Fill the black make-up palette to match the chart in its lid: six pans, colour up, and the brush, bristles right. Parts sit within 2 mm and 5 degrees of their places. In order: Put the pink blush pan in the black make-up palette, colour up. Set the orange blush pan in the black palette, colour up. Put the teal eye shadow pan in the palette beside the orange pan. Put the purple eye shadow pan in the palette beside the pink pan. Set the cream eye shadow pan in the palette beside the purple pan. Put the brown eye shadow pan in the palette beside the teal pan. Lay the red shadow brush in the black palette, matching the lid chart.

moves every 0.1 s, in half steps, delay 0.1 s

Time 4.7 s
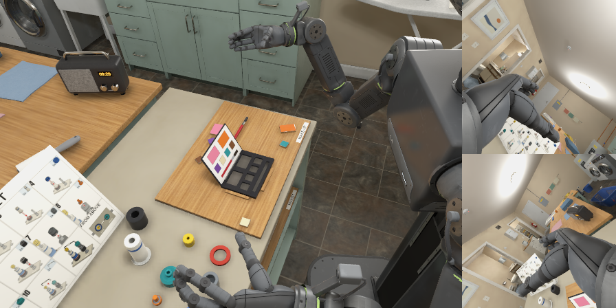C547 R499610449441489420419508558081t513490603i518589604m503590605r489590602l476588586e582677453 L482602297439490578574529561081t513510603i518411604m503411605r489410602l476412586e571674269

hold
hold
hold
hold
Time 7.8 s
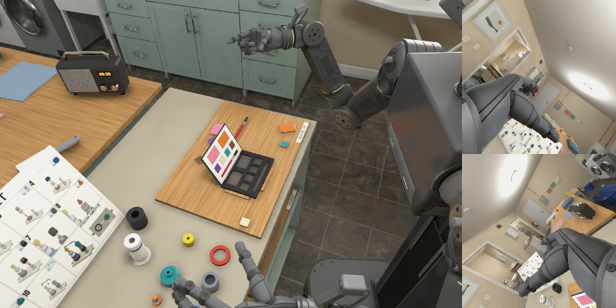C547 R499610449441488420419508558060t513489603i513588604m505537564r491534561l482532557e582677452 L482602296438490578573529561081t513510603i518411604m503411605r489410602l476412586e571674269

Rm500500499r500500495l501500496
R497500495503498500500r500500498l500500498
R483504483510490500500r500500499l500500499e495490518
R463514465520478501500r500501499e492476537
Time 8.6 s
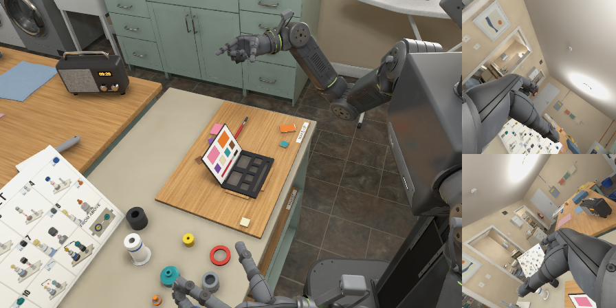C547 R488617439459506409409499541060t513489603i513588604m505537563r491534555l482533550e579668464 L482602296438490578573529561081t513510603i518411604m503411605r489410602l476412586e571674269

R425656501557470484500e500396598
R441682551559482480500e510386594
R464690606560496477500e520384584
R491682651558508479500e523384572
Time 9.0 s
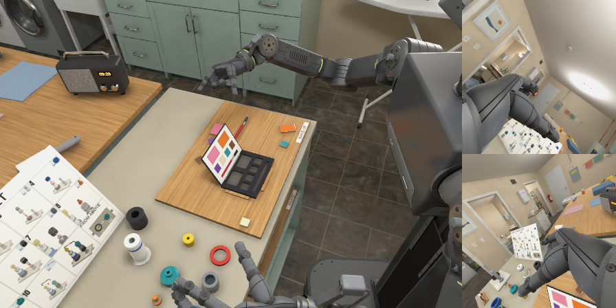C547 R476644440478538410403497523060t513489603i513588604m505537563r491534555l482533550e580651480 L482602296438490578573529561081t513510603i518411604m503411605r489410602l476412586e571674269

R515658678558516481500e529394558
R532626678552518483500e525410543
R537586650542516487500e521430529
R530550601529512489500e514454517
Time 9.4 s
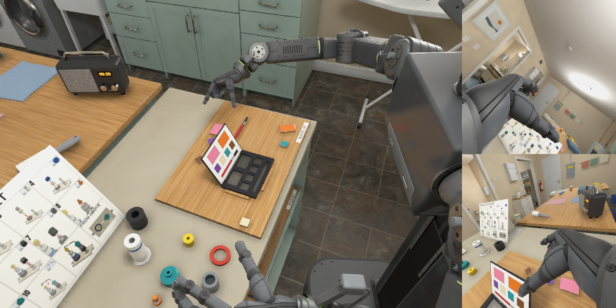C547 R478671468478566428404500529060t513489603i513588604m505537563r491534555l482533550e585635488 L482602297438490578573529561081t513510603i518411604m503411605r489410602l476412586e571674269

R518522553
hold
hold
hold
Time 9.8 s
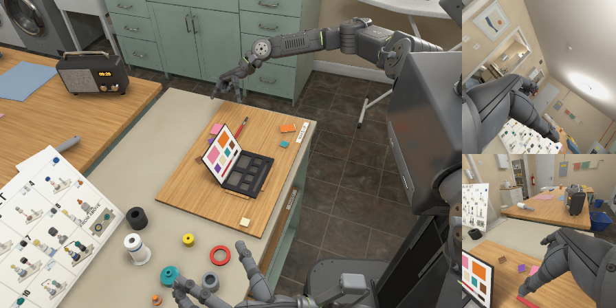C547 R481676478478573435406501533060t513489603i513588604m505537563r491534555l482533550e585632489 L482602297438490578573529561081t513510603i518411604m503411605r489410602l476412586e571674269

hold
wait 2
R503498498
R504496495
hold
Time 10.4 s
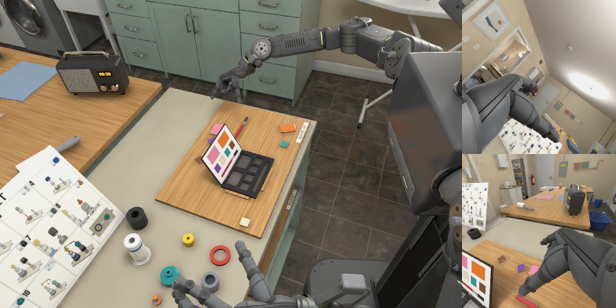C547 R481676478478573435406501533060t513489603i513588604m505537563r491534555l482533550e586632489 L482602297438490578573529561081t513510603i518411604m503411605r489410602l476412586e571674269

hold
R502498499
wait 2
R495514506t500503501i500497501
R486532512501500502500t500509501i500491501
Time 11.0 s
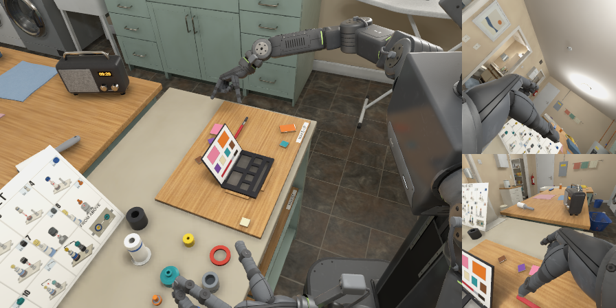C547 R481676478478573435406501533060t513489603i513588604m505537563r491534555l482533550e585633489 L482602297438490578573529561081t513510603i518411604m503411605r489410602l476412586e571674269

R474560523t500511501i500488501
R468582527t500512500i500490500
R465594527t500511500
R468594517t500505500i500501499
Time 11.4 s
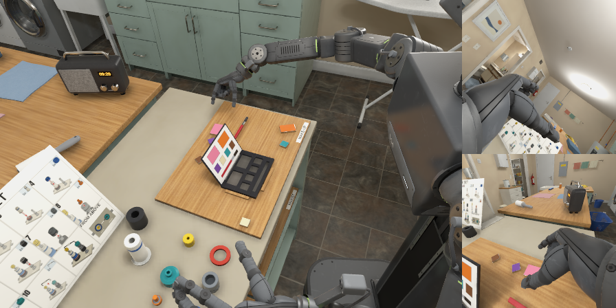C547 R476686482478573435406500533040t513502604i513574606m505537563r491534555l482533550e578643483 L482602297438491578573529561081t513510603i518411604m503411605r489410602l476412586e571674269

R478580503t500504500i500497500
R488562494t500505500i500496500
R494536492t501519498i501482499m500500498r500500498l500500498
R499518496t500501500i500499500m501500500r500499500l501500500
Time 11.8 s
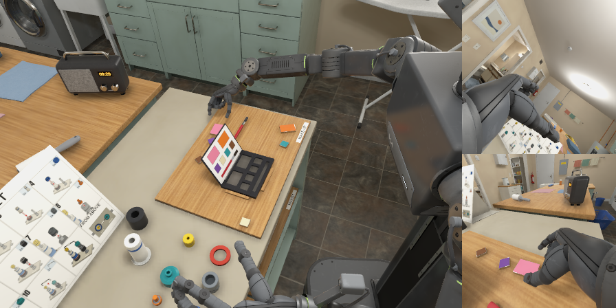C547 R472699483478573435406500533032t513509605i513571606m505537563r491534555l482533550e571650478 L482602297438491578573529561081t513510603i518411604m503411605r489410602l476412586e571674269

R500504497
Rm500500501r500500501l500500501
hold
Rt500498500
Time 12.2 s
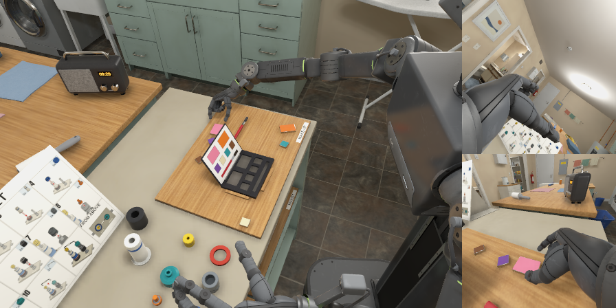C547 R472701483477573436406500533032t513509605i513571606m505537563r491534555l482533550e571650477 L482602297438490578573529561081t513510603i518411604m503411605r489410602l476412586e571674269

R501504494t500502500
R498512484t500512499i500491499m500500499r500500499l501500499
R496522476t500502500i500499500m500500499r501500500l501500500
R495528472t500506499i500494499r501500500
R494530475t500496500i500502500m500500501r500500501
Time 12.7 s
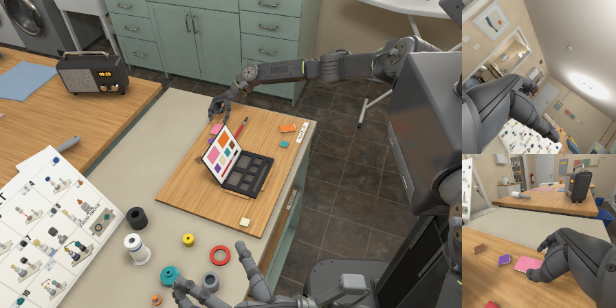C547 R471703481477573436406500533024t513515604i513567605m505537562r492534555l482533550e570652476 L482602297438490578573529561081t513510603i518411604m503411605r489410602l476412586e571674269

R496528483m500500501
R498522490
hold
R503506498t500499500
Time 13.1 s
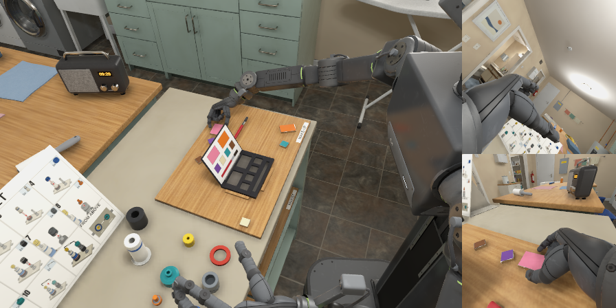C547 R470708478477573436406500533027t513512604i513567605m505537563r492534556l482533550e568654474 L482602296438490578573529561081t513510603i518411604m503411605r489410602l476412586e571674269

hold
hold
R502498499
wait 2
R502500499
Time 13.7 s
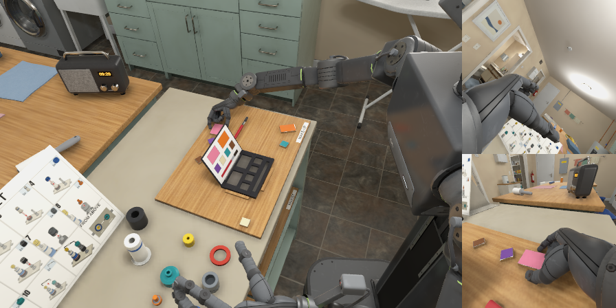C547 R470709478477573436406500533028t513511604i513567605m505537563r492534556l482533550e568654473 L482602296438490578573529561081t513510603i518411604m503411605r489410602l476412586e571674269

R502502499
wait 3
Rt499505500i499495500
hold
hold
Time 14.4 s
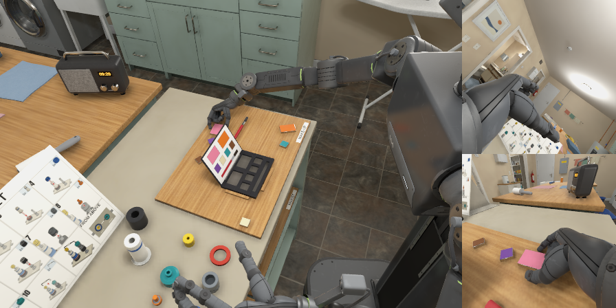C547 R470709478477573436406500533027t513513604i513567605m505537563r492534556l482533550e568655473 L482602296438490578573529561081t513510603i518411604m503411605r489410602l476412586e571674269

Rt499504500i500495500
Rt499504500i500495500
Ri500494500
Rt499504500i500494500
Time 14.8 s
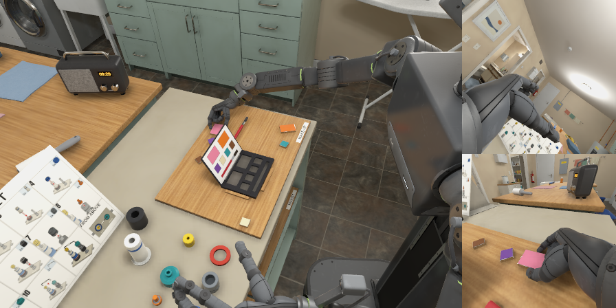C547 R470709478477573436406500533021t513517605i513564606m505537563r492534556l482533550e568655473 L482602296438490578573529561081t513510603i518411604m503411605r489410602l476412586e571674269

Rt499504500i500494500
Rt499500500i500493500
Rt500504499i501494499m500500499r500500499
Rt500509498i501490497m500500497r500500498l500500498
Rt500510498i501489497r500500497
Rm500500497
Rm500500497r500500498l501500498
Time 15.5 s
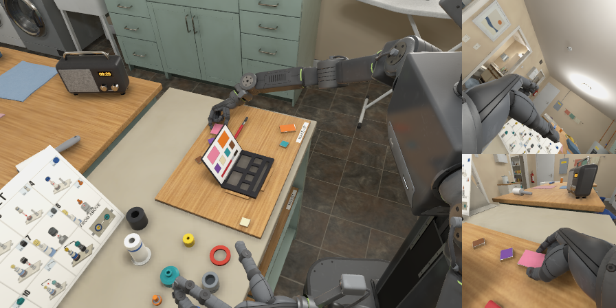C547 R470709478477573436406500533019t514517604i513561605m505537560r492534553l482533548e568655473 L482602296438490578573529561081t513510603i518411604m503411605r489410602l476412586e571674269

Rr500500498
Rm500500497r500500498l501500498
hold
Rm500500498r500500498l500500498
R503500498m500500498r500500498l500500498
R509486496
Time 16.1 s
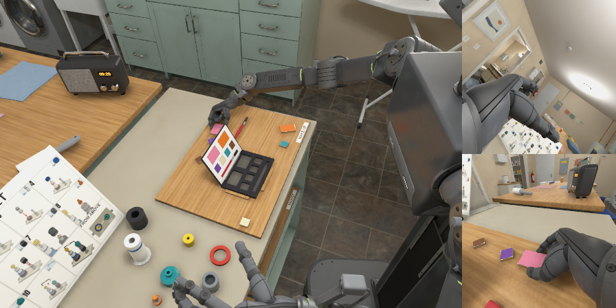C547 R470709478477573436406500533019t514517604i513561605m505537555r492533550l483533545e568655473 L482602296438490578573529561081t513510603i518411604m503411605r489410602l476412586e571674269

R523470491m500500498r500501498e538480530
R556460478501502502500t500508499i501492499m500501498l500501499e577466551
R591464466t501509499i501491499e610450562
R619472450498504501500t501510498r499501499e624432562
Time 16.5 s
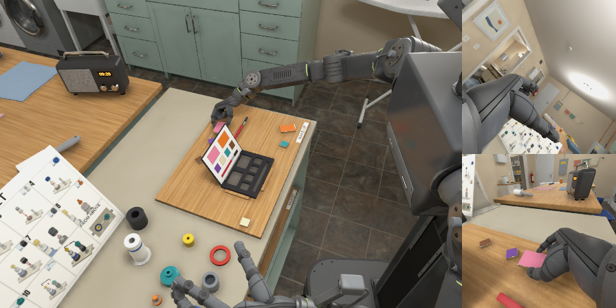C547 R478704475476574437406499534020t513517604i513562605m505538553r492534548l482534544e579650480 L482602297439490578573529561081t513510603i518411604m503411605r489410602l476412586e571674269

R634478440l500501499
R634482430497504500500
R622486424
R584490429i501490498r500501499
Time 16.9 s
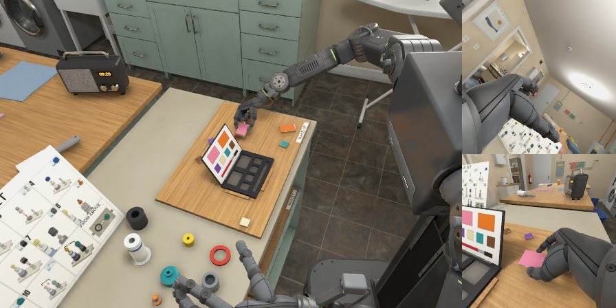C547 R499701465474574438407499537019t513518604i513562606m505538553r491535548l482535543e597634489 L482602297439490578573530561081t513510603i518411604m503411605r489410602l476412586e571674269

R543494436497500500500
R512494448
R501494456t501508499i501492499r500501500
R501496460500502500500t500505499i500495499m500500501r500500501l500500501
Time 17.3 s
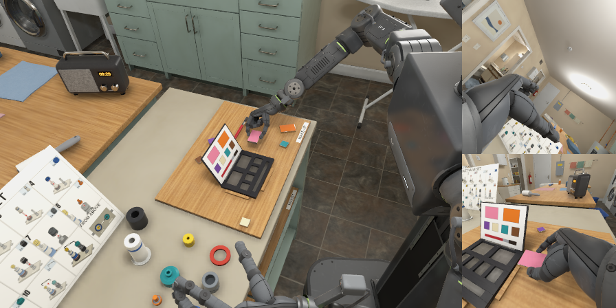C547 R504700455474573437407499537019t513518604i513562605m505538553r492536547l482535543e595625491 L482602296438491578573529561081t513510603i518411604m503411605r489410602l476412586e571674269

R503496459m500499503r500500502l500499502
R499498454r500499502
R482498425500504497500m500499503r500499502l501499502
R462498394e430526488
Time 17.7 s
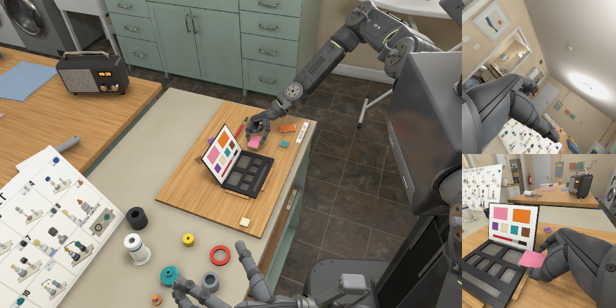C547 R503700447473573437408499539019t513517604i512562605m505537556r492535549l482534545e590624491 L482602297438490578573529561081t513510603i518411604m503411605r489410602l476412586e571674269

R449500372499504498500e396524480
R444502368502504499500e372514470
R446504381e366502462
R453510401t501507499i501493499e376498455
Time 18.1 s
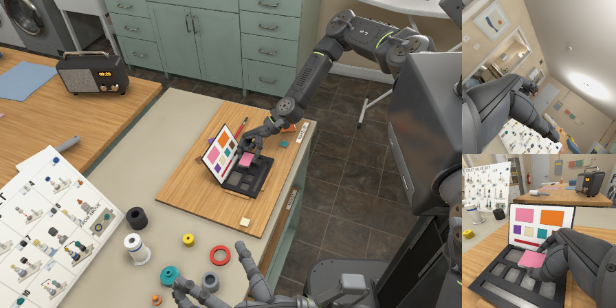C547 R494700426472573438409500541019t513517604i512562605m505537557r492535550l482534546e571628487 L482602296438491578573529561081t513510603i518411604m503411605r489410602l476412586e570674269

R462520436502502499500t501508499m500500499e408504460
R473526465500502500500t501509499i501492499m500501499r500501499l500501499e442512470
R486522488i501491498m500501498
Rt500510498i501490498r500501498l500501498
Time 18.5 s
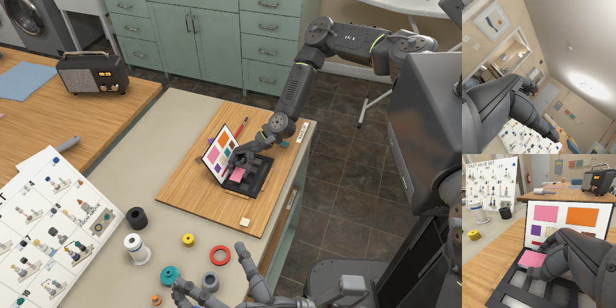C547 R488704417471573438409500542019t513518604i512562605m505537555r492535549l482534545e559629482 L482602296438490578573529561081t513510603i518411604m503411605r489410602l476412586e571674269

Rt500507499i501493499
R502500499t500505499i501495500r499500500l500499500
Rm500499501r500499501l500499501
Rm500499502r500499502l500499502
